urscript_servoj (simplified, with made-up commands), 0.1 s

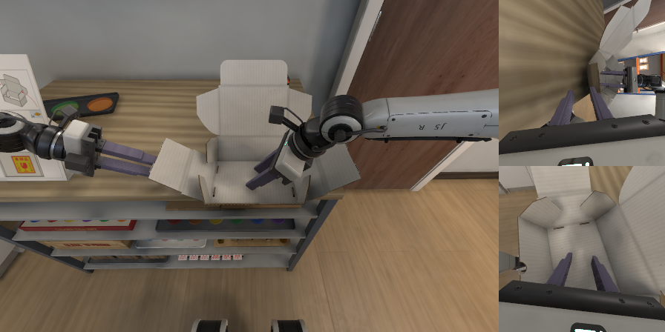R joints 99 38 -109 112 -91 42 6, 463 -17 839, 21 51 -84, 93 -37 0, 48. L joints 66 74 -77 93 -38 63 3, 462 236 877, 11 -84 -52, 0 -53 85, 40. Torso joints 275. Base. Head 0 49. Camera 146 0 1241, 66 0 -75, 0 -100 0
right: servoj([1.7328, 0.6617, -1.9106, 1.9463, -1.5944, 0.7252, 0.0998])
right: rq_move(159)
left: servoj([1.1581, 1.2863, -1.3368, 1.6269, -0.6649, 1.0910, 0.0469])
left: rq_move(175)
set_torso([0.275])
set_base([0.000, 0.000, 0.0000])
set_head([0.0011, 0.8502])

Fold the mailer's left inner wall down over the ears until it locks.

right: servoj([1.7441, 0.6531, -1.9093, 1.9425, -1.5821, 0.7555, 0.0998])
right: rq_move(153)
left: servoj([1.1597, 1.2847, -1.3364, 1.6252, -0.6655, 1.0924, 0.0490])
set_torso([0.274])
set_base([0.000, 0.000, 0.0001])
set_head([0.0035, 0.8485])
